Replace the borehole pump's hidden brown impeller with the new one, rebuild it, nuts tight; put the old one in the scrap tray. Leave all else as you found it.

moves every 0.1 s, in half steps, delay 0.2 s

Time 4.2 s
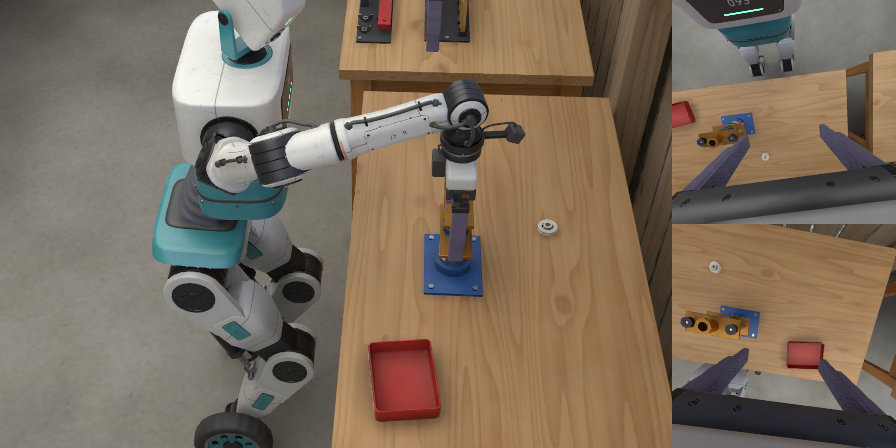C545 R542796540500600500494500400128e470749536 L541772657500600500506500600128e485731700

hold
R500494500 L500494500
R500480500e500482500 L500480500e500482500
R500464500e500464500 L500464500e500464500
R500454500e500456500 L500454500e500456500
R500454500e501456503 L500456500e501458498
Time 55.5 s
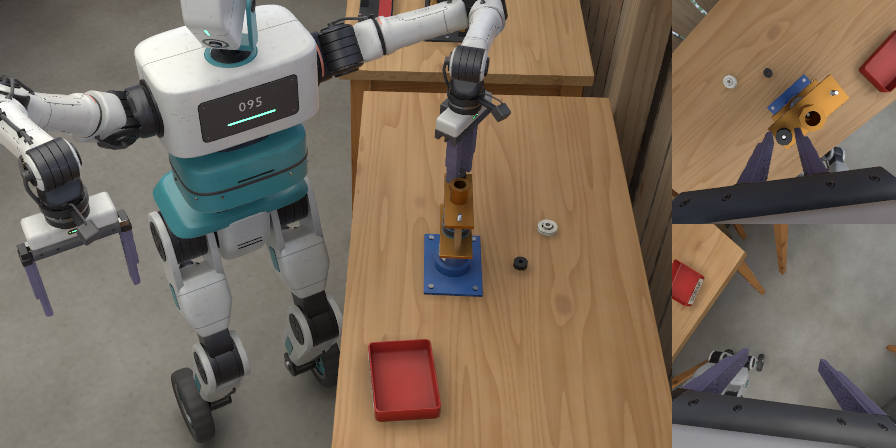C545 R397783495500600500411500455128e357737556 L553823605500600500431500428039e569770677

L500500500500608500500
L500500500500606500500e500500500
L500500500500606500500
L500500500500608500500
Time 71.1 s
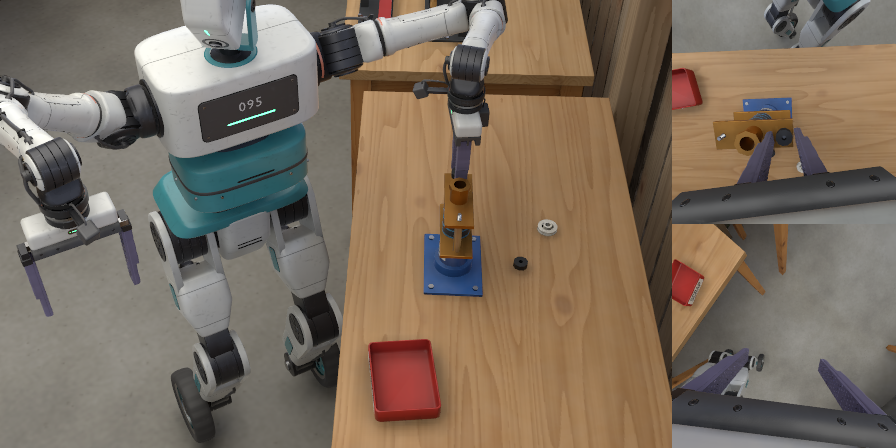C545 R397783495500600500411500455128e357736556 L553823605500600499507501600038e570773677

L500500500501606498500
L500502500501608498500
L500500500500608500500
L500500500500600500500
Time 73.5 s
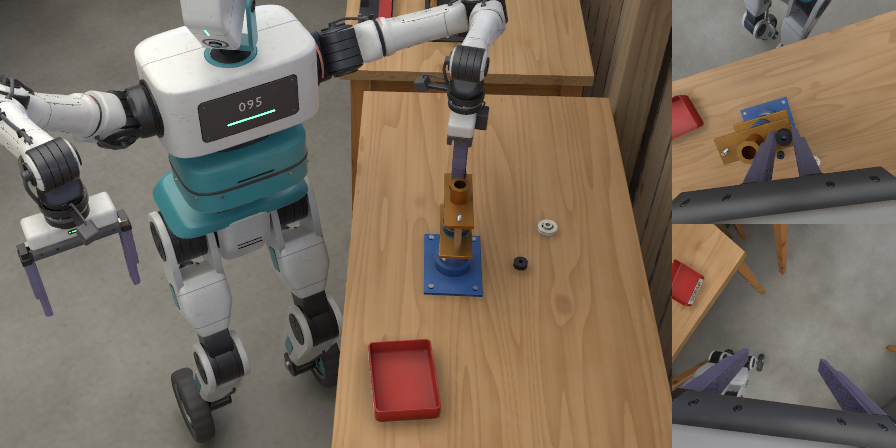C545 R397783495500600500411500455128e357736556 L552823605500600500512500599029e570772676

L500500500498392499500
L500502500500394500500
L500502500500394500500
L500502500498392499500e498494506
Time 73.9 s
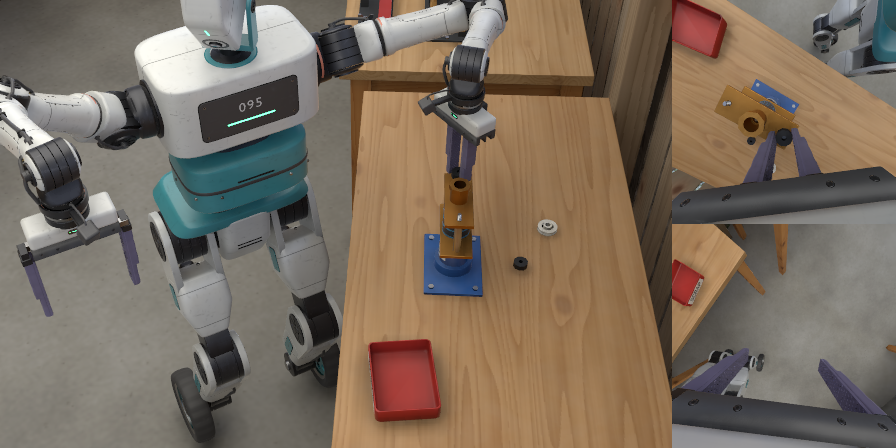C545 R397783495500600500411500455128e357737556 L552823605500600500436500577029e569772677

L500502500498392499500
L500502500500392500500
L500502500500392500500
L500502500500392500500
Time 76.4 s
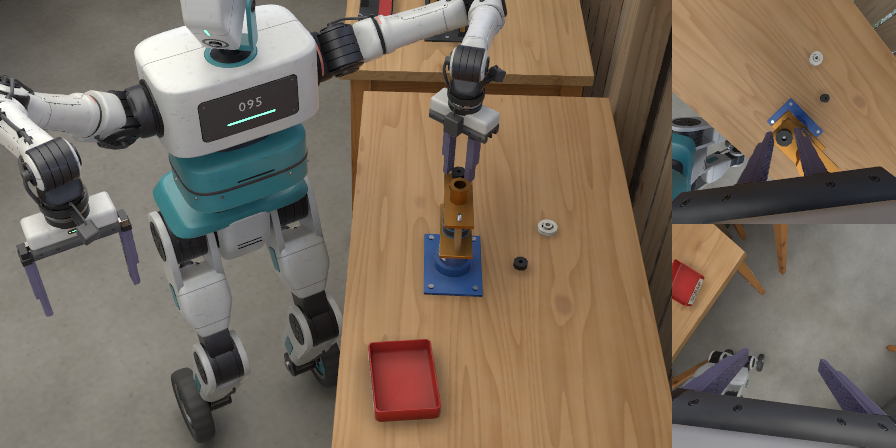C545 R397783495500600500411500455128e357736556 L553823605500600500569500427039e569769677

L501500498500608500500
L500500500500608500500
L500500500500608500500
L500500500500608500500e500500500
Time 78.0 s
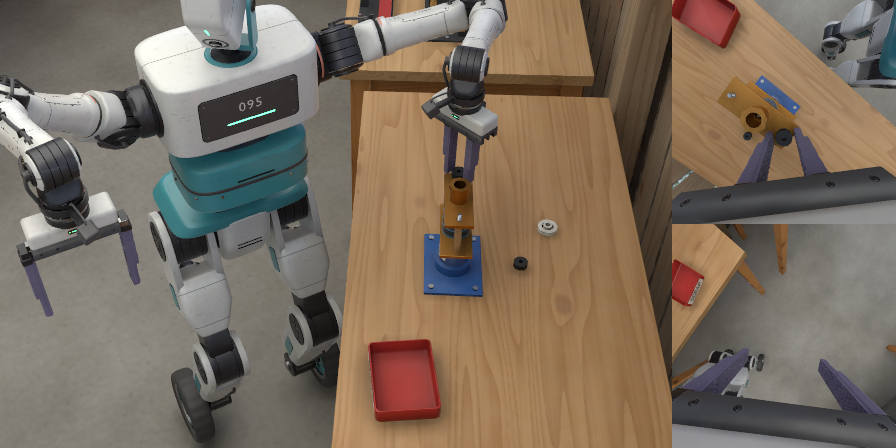C545 R397783495500600500411500455128e357737556 L553823605500600500440500580039e569772677

L500500500500608500500
L500500500500608500500e500500500
L500500500500608500500
L500500500500608500500
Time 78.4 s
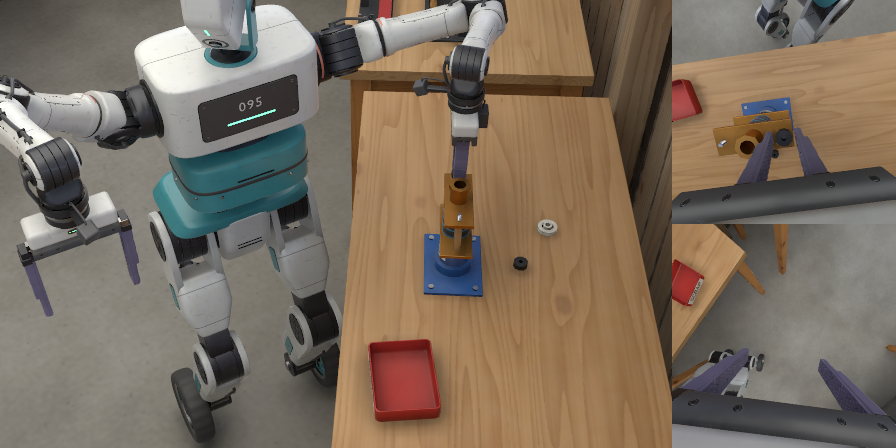C545 R397783495500600500411500455128e357737556 L553823605500600500518500598039e570773677

L500500500500606500500
L500500500501606498500e500498500
L500500500501608498500
L500500500500600500500
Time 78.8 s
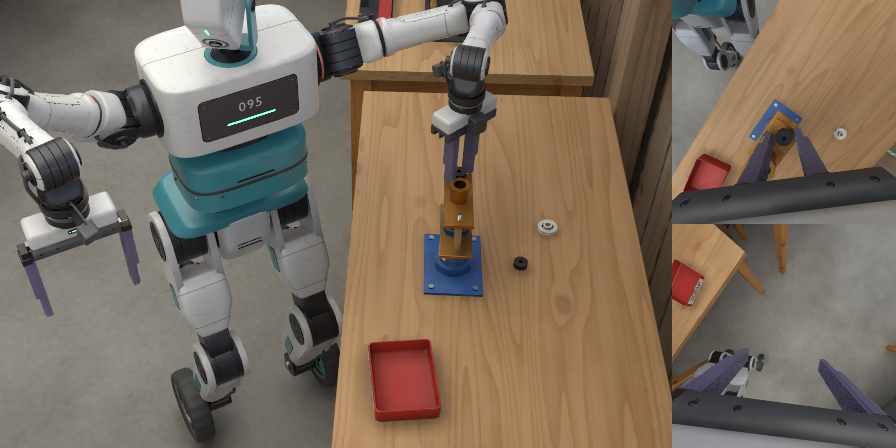C545 R397783495500600500411500455128e357736556 L553823605500600500583501555039e570773676

L500502500500562500500
L500500500500522500500
L500500500
L500500500500500500462
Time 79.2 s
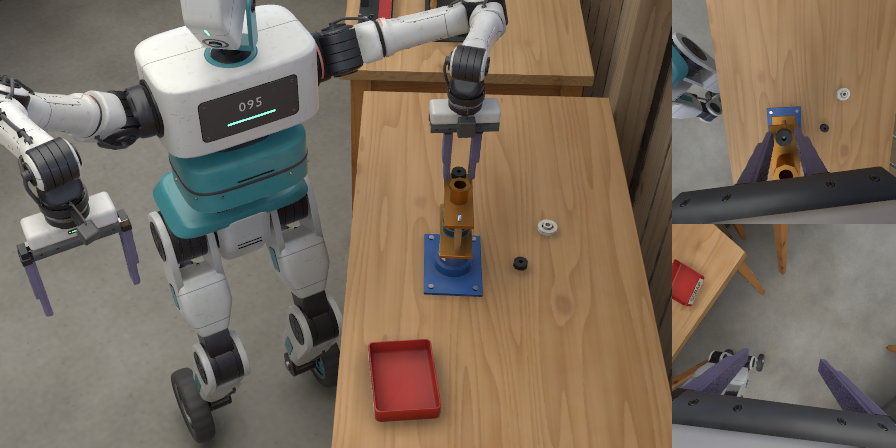C545 R397783495500600500411500455128e357737556 L553823605500600500600500500039e570774676

hold
hold
hold
L500498500500498500500
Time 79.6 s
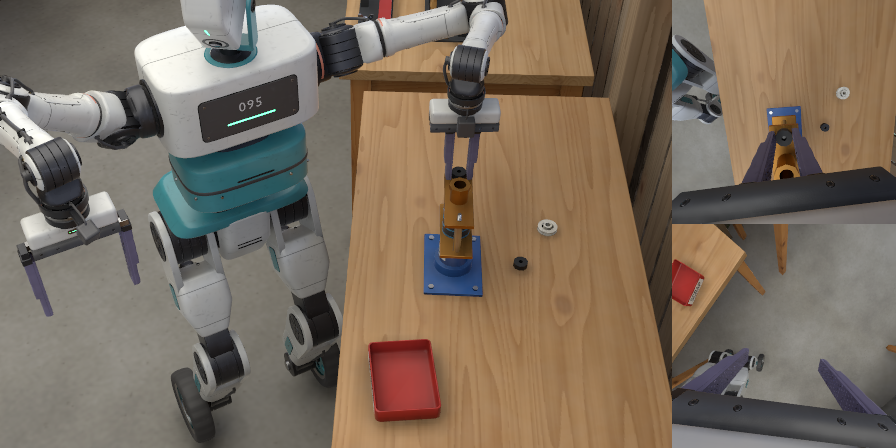C545 R397783495500600500411500455128e357737556 L553823605500600500600500499029e570774676

L500496500500492500500
L500492500500478500500
L500492500500444500500
L500492500500410500500e498490499
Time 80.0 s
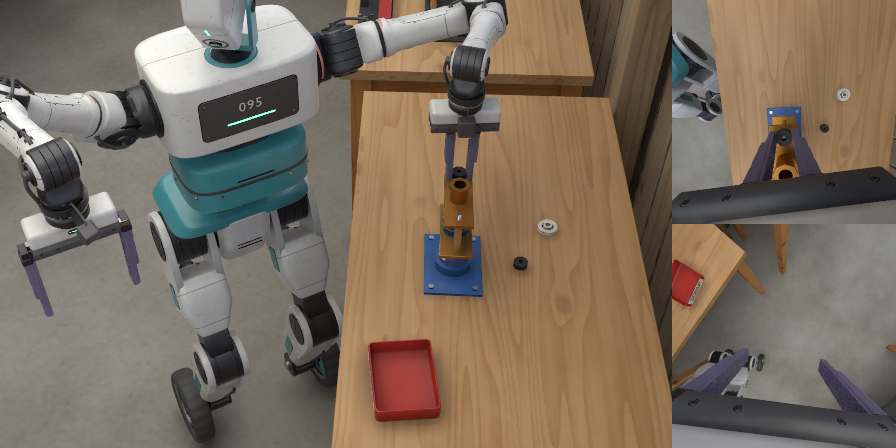C545 R397783495500600500411500455128e357737556 L553823605500600500600500504029e570774676

L500492500500394500500e497488501
L500492500500392500500e498490499
L500492500500390500500
L500492500500390500500
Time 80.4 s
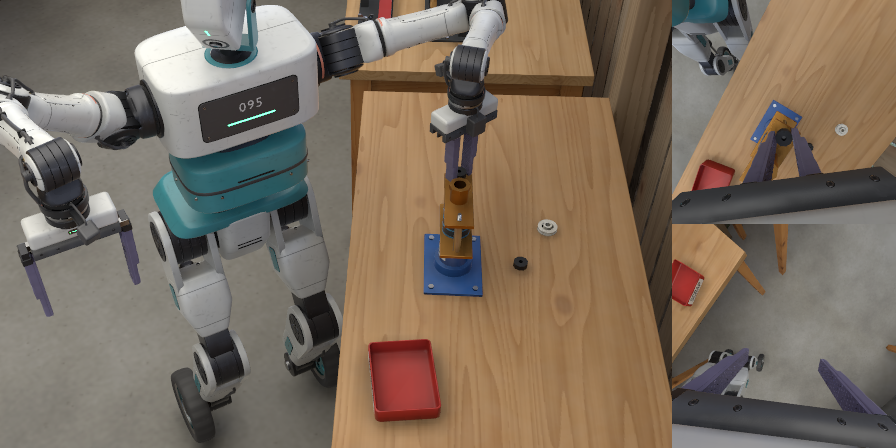C545 R397783495500600500411500455128e357737556 L553823605500600500576500565029e570773677

L500492500500392500500
L500492500500392500500
L500492500500390500500e499494502
L500492500500390500500e497488501
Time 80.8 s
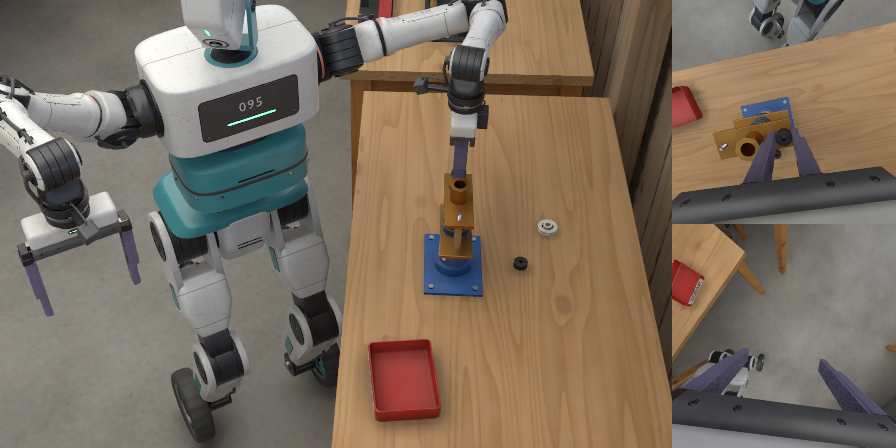C545 R397783495500600500411500455128e357736556 L553823605500600500504500600029e570772677

L500492500500392500500
L500492500500392500500
L500492500500390500500
L500492500500390500500
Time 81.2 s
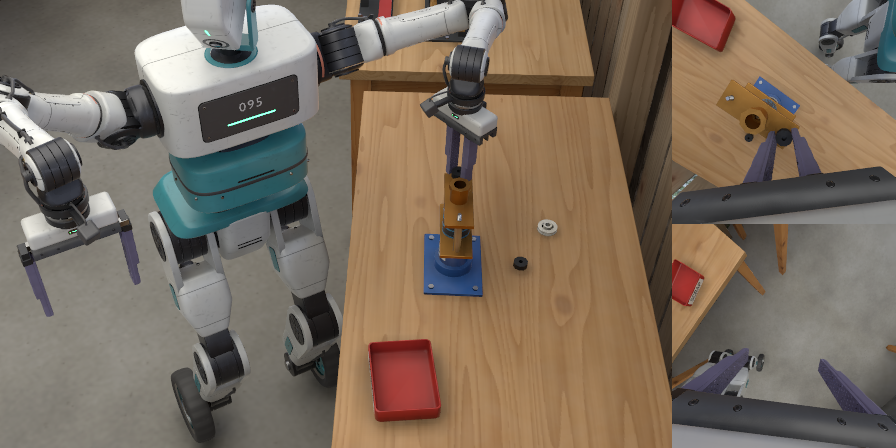C545 R397783495500600500411500455128e357737556 L553823605500600500429500570029e569771677

L500492500498392499500e498492506
L500492500498392499500
L500492500500390500500
L500492500500390500500
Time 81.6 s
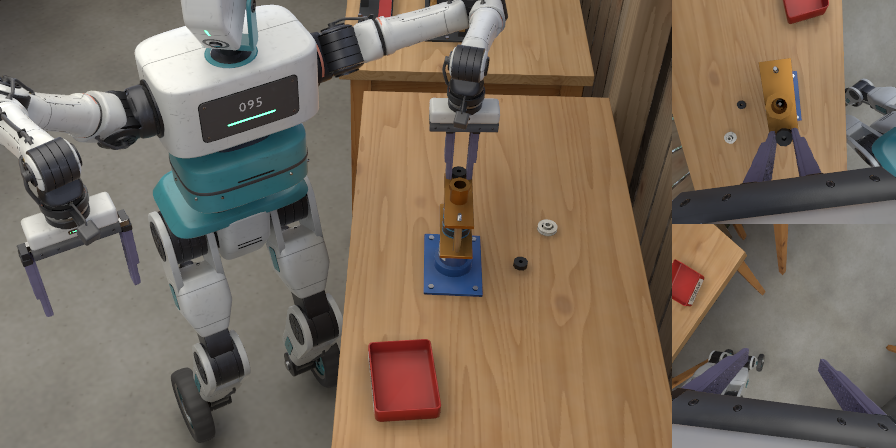C545 R397783495500600500411500455128e357737556 L553823605500600500400500495029e569771677

L500494500500392500500
L500494500500392500500e497490501
L500494500500390500500
L500494500500390500500
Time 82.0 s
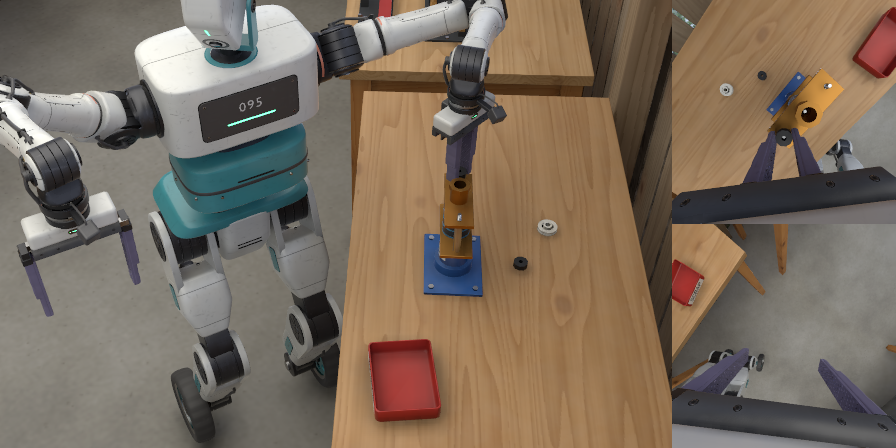C545 R397783495500600500411500455128e357737556 L553823605500600500436500423029e569771677

L500494500500392500500
L500494500500392500500
L499500502500392500500e497492501
L499502502500398500500
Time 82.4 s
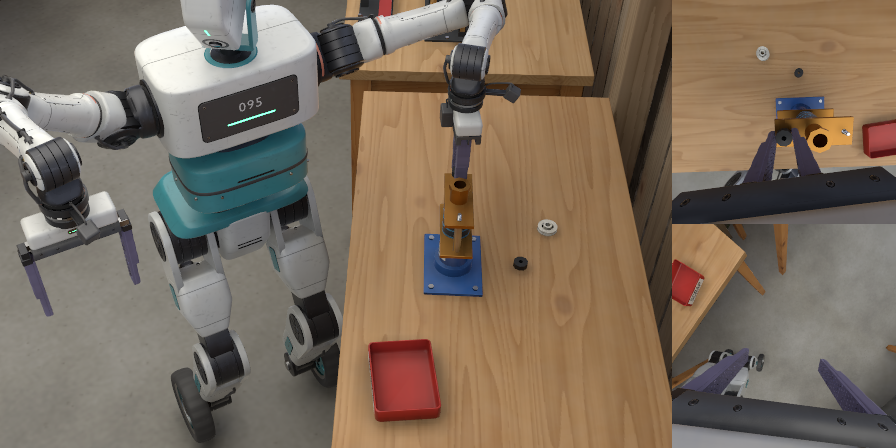C545 R397783495500600500411500455128e357737556 L553822605500600500513500401029e569770677

L500500500500436500500
hold
hold
hold
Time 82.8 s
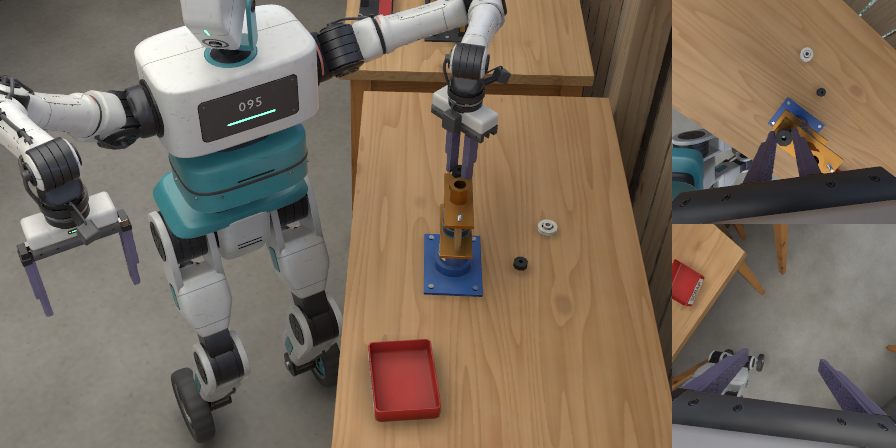C545 R397783495500600500411500455128e357736556 L553822605500600500566500425029e569769677

L500482500500502500500
L502464501500506500500
L516466502500516500500
L532480502500528500500
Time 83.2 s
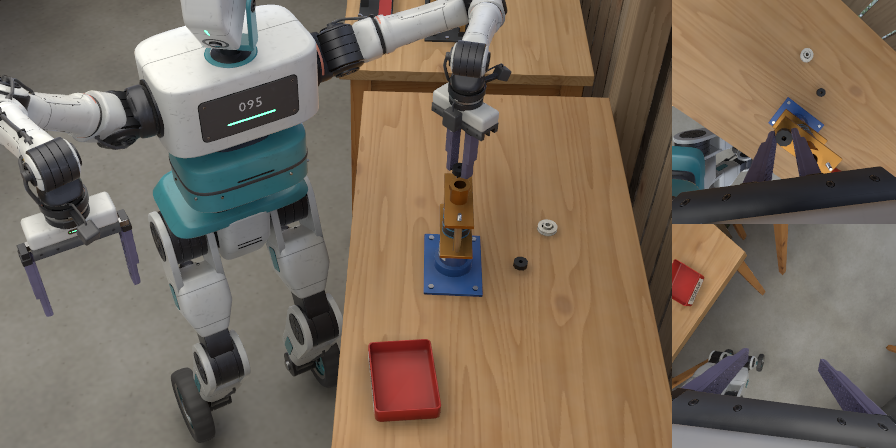C545 R397783495500600500411500455128e357737556 L553819605500600500565500424029e569768677

L544500502500534500500
L548518500501536498500
L547528501501536498500
L545532501500538500500
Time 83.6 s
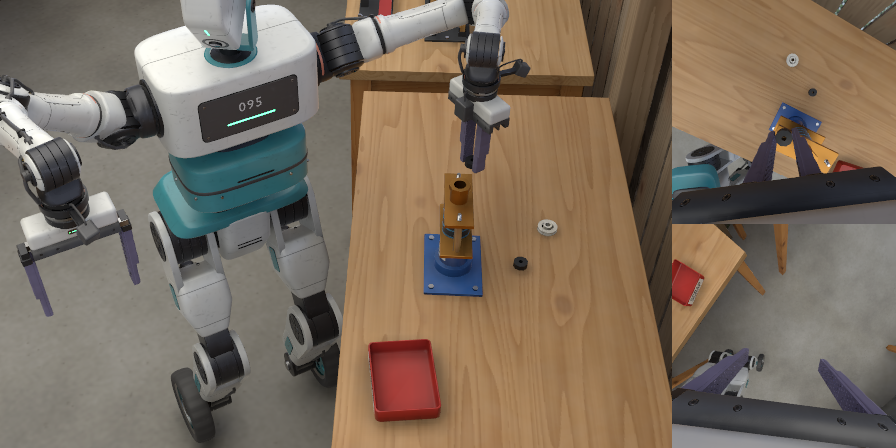C545 R397783495500600500411500455128e357737556 L560817606499600500548500412029e569768678

L542536502500538500500
L539538500501536498500
L536540501499536497500
L534542501498536499500
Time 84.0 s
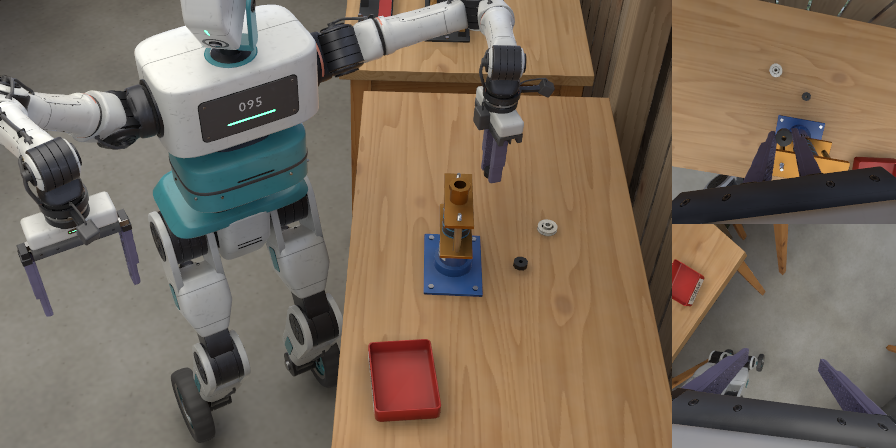C545 R397783495500600500411500455128e357737556 L570824606499600501521501402029e569772679

L534542501500536500500e500506506
L532544502500538500500
L528544500498538499500
L525548501498536499500
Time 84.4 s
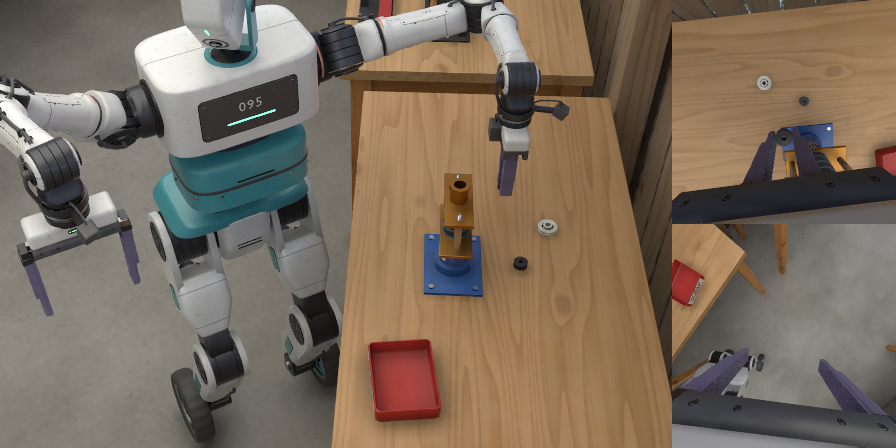C545 R397783495500600500411500455128e357737556 L577833606500600500493500400029e569775680

L525548501501536498500
L522550500501536498500
L520550499500538500500
L517550500500538500500
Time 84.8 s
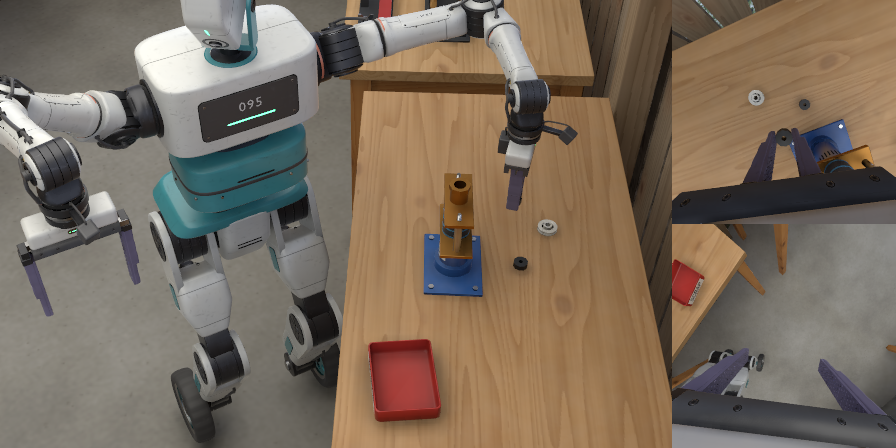C545 R397783495500600500411500455128e357737556 L583844606500600501466501406029e569777680

L514552501498536499500
L511552500498536499500
L508552501500536500500
L504552500500534500500
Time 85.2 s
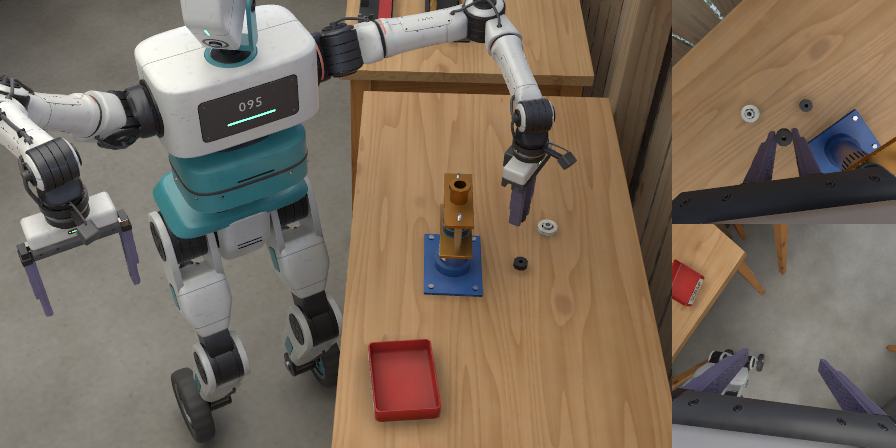C545 R397783495500600500411500455128e357737556 L587856606500600500441500419029e570779679

L503554499498526499500
L502552501498514499500
L500540500500506500500
L500524500500502500515e502510494
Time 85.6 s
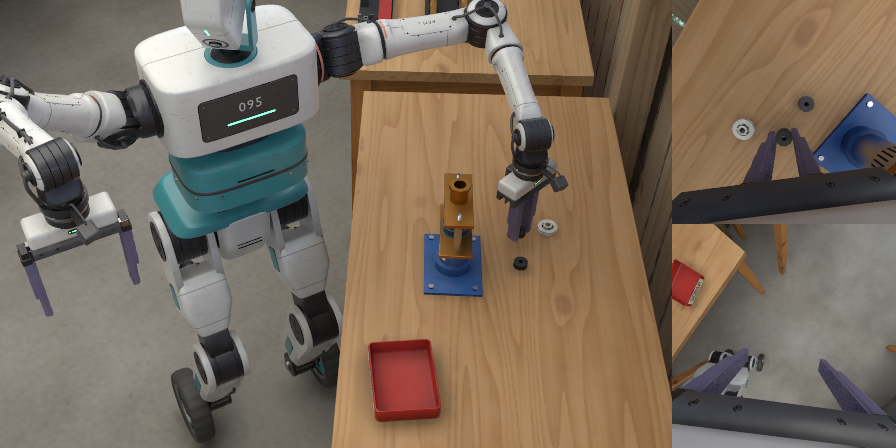C545 R397783495500600500411500455128e357737556 L587867606500600500424500435029e570781677

L500510500e501508498
Le501508503
hold
hold
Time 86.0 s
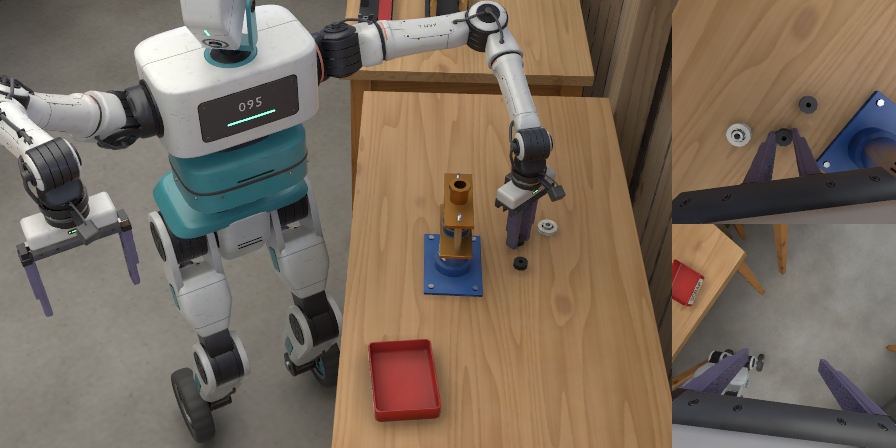C545 R396783495500600500411500455128e357737556 L587872606500600500423500436031e571782676

hold
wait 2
L500482500500500500514
L500458500500498500500
L498430499500494500500
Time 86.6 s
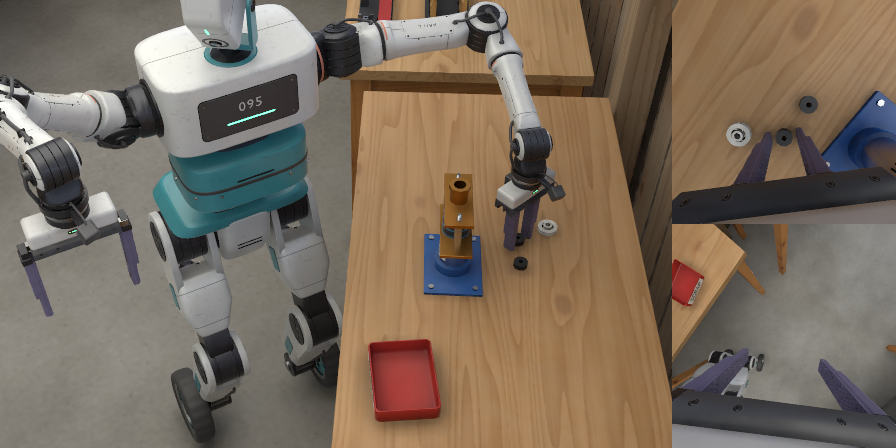C545 R397783495500600500411500455128e357736556 L588872606500600500423500436044e571783676

L495410496500490500500
L491402496500486500500
L487402495502486501500
L483402493502486501500e499474491
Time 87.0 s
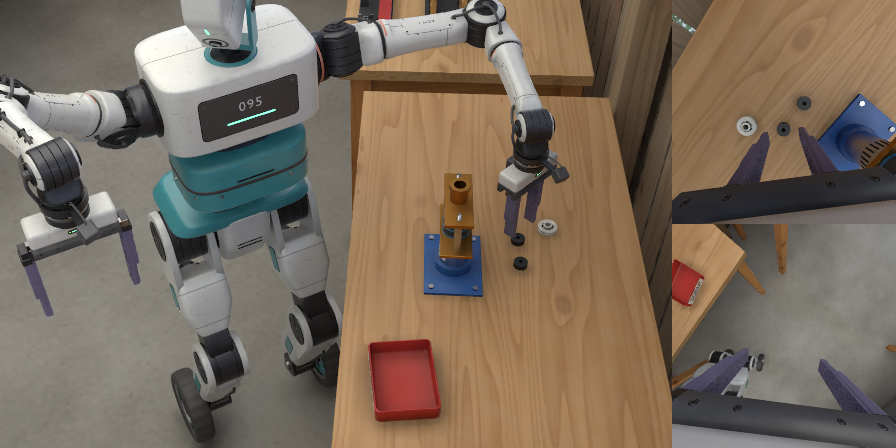C545 R397783495500600500411500455128e357736556 L587858606500600499426500432058e570781679

L477402489500486500500
L469406486500486500500
L461410484502486501500
L452414479502486501500
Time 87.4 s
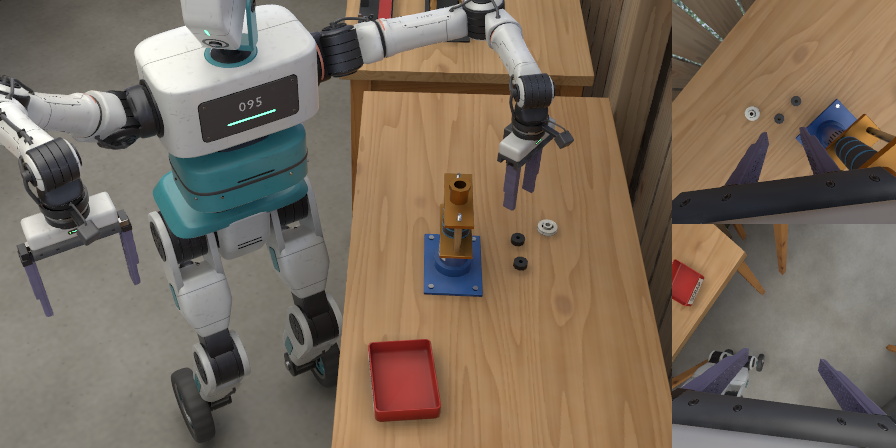C545 R397783495500600500411500455128e357737556 L583836604501600499434500425058e570777678

L443422475500488500500
L432434471499488502500
L425448468501486503500e494458461
L419472466502486501500e493460458
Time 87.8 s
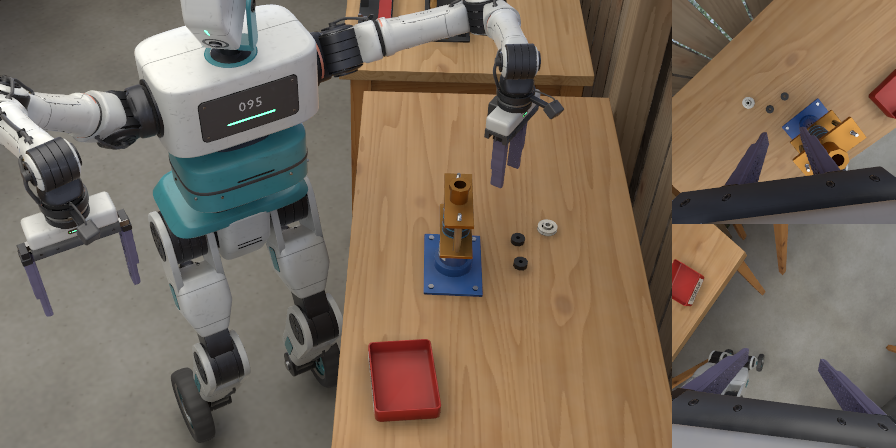C545 R397783495500600500411500455128e357736556 L573817600501600500442500418058e570770673

L419496466500488500500e494472461
L441526475499490502500
L467544485499492502500
L488546493
